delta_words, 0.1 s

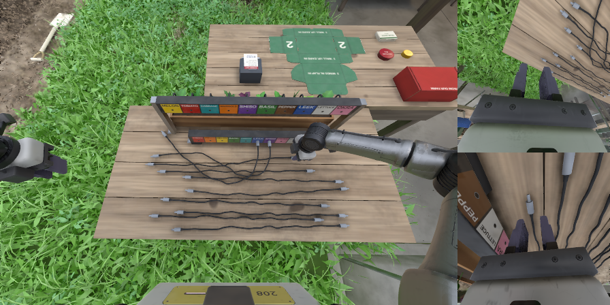R 298 673 252, 0 100 0, 8 0 -100, 25. L -450 407 114, 0 100 0, 94 0 34, 25. Base. Head 0 69. Camera 740, 0 93 36, 100 0 0

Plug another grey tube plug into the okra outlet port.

R left 1 down 5 away 6 cw 4 L right 0 B500500500 E500500
